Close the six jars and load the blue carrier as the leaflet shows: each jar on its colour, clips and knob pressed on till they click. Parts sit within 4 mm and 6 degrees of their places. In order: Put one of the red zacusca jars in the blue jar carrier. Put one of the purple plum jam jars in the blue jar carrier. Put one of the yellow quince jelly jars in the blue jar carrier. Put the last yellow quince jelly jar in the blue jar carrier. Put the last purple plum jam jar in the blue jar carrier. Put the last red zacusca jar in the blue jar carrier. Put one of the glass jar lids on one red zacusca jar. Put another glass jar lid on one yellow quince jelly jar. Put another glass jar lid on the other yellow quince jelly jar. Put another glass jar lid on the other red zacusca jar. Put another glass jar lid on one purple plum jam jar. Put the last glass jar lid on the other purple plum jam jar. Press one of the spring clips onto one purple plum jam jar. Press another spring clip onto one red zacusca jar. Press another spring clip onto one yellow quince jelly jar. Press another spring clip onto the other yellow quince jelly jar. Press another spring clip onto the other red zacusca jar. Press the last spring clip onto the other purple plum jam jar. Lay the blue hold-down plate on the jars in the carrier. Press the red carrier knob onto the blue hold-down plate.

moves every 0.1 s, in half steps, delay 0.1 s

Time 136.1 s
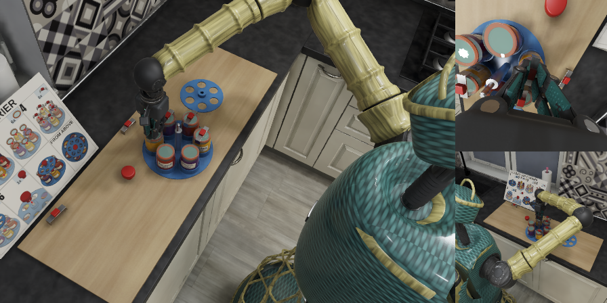C557 R474750429500600500411500546015e572657489

R500492500
R501494498
hold
hold
hold
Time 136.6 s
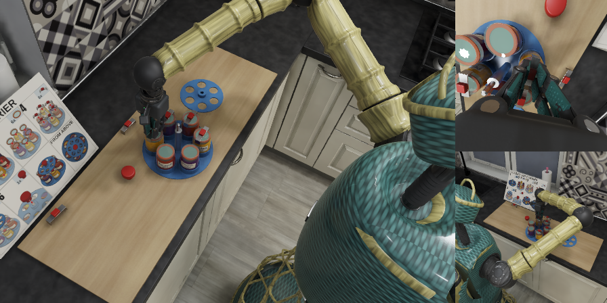C557 R474749429500600500411500546015e573656489

R500502500
R500504500
R500504500
R501500498500500500515
Re500506503
hold
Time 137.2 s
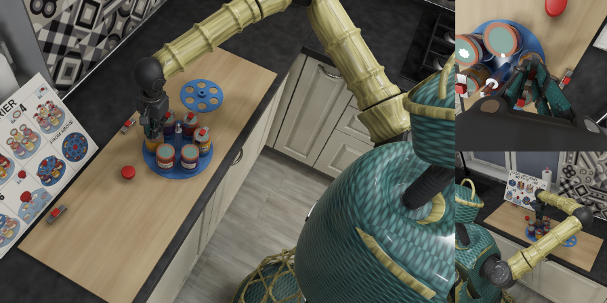C557 R474750429500600500411500546016e572657489

hold
R497496500
R495478503
R488458508500500500512
R462460528500502500500e492494494
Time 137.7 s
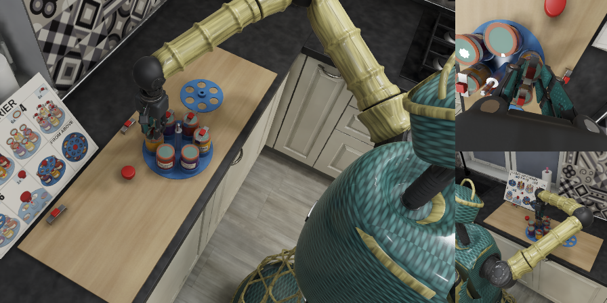C557 R474748430500600500411500546030e573656489

R436480548500504500500e476512491
R422512558e462530487
R422534558500502500500e457540486
R436558551502502501500e459544487
R449574538502502501500e462548490
